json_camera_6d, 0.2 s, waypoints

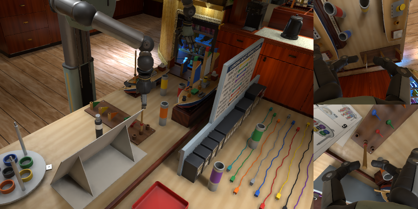R -70 0 1210, -8 82 57, -12 -58 81, 24, tips 0 -22 129, 23 103 129, 0 20 131, -23 102 129. L 181 -380 1585, -8 82 57, -55 -51 66, 32, tips 0 26 129, 23 -103 129, 0 -24 131, -23 -103 129. Base. Camera 1726, 7 -82 -57
{"right": {"position": [-0.070, 0.000, 1.210], "rotation": [-0.989, 0.003, -0.145, -0.120, -0.576, 0.808], "gripper": 0.024, "thumb": [0.000, -0.022, 0.129], "index": [0.023, 0.103, 0.129], "middle": [0.000, 0.020, 0.131], "ring": [-0.023, 0.102, 0.129]}, "left": {"position": [0.181, -0.380, 1.585], "rotation": [-0.830, 0.264, -0.491, -0.552, -0.511, 0.659], "gripper": 0.032, "thumb": [0.000, 0.026, 0.129], "index": [0.023, -0.103, 0.129], "middle": [0.000, -0.024, 0.131], "ring": [-0.023, -0.103, 0.129]}, "base": [0.000, 0.000, 0.000]}

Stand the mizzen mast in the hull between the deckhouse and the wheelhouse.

{"right": {"position": [-0.072, 0.014, 1.219], "rotation": [-0.990, 0.004, -0.144, -0.120, -0.575, 0.809], "gripper": 0.024, "thumb": [0.000, -0.021, 0.129], "index": [0.023, 0.102, 0.129], "middle": [0.000, 0.020, 0.131], "ring": [-0.023, 0.102, 0.130]}, "left": {"position": [0.181, -0.380, 1.585], "rotation": [-0.830, 0.263, -0.491, -0.552, -0.511, 0.659], "gripper": 0.032, "thumb": [0.000, 0.026, 0.129], "index": [0.023, -0.103, 0.129], "middle": [0.000, -0.024, 0.131], "ring": [-0.023, -0.103, 0.129]}, "base": [0.000, 0.000, 0.000]}
